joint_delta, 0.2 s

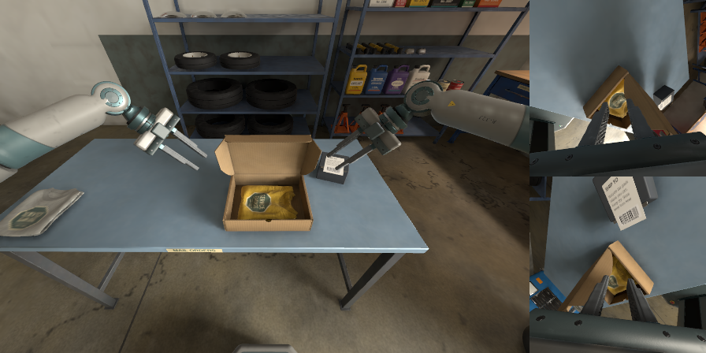R joints 97 57 -93 97 -60 64 -95, 636 -228 201, 9 61 -79, -75 -48 -46, 38. L joints 84 55 -74 99 111 -71 93, 634 214 202, 10 -60 -79, 76 -47 45, 38. Torso joints 651. Base. Head 0 42. Camera 139 0 582, 74 0 -67, 0 -100 0

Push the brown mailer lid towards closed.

R499452517405521561385506 L520456499407522449378506 B500500500
